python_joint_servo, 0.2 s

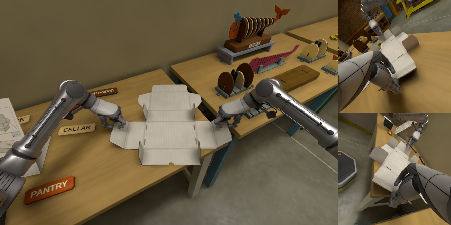R joints 34 52 -32 101 91 -74 -51, 588 -249 54, 0 3 -100, 3 100 3, 9, tips 17 33 121, 18 70 124, 7 47 80, -11 43 71. L joints 28 39 -18 102 80 -89 -50, 586 233 56, 0 -3 -100, -3 100 -3, 7, tips 17 -35 120, 18 -70 124, 7 -47 80, -11 -43 71. Torso joints 778. Base. Head 0 47. Camera 133 0 637, 68 0 -73, -1 -100 0
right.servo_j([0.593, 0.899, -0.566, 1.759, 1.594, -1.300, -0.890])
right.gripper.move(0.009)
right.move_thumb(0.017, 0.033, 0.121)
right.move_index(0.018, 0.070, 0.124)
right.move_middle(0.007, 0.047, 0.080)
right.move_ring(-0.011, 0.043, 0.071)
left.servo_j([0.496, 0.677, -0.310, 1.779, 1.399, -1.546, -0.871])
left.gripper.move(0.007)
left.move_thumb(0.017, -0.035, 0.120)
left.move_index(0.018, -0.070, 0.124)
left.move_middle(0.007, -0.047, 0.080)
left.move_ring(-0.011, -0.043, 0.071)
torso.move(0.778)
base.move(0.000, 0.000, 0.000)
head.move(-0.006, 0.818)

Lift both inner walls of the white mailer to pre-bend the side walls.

right.servo_j([0.528, 0.882, -0.485, 1.668, 1.729, -1.270, -1.060])
right.gripper.move(0.000)
right.move_thumb(0.019, 0.041, 0.121)
right.move_ring(-0.011, 0.044, 0.071)
left.servo_j([0.443, 0.663, -0.231, 1.696, 1.515, -1.501, -1.011])
left.gripper.move(0.000)
left.move_thumb(0.018, -0.043, 0.120)
left.move_index(0.019, -0.070, 0.123)
left.move_ring(-0.011, -0.043, 0.070)
head.move(-0.003, 0.819)
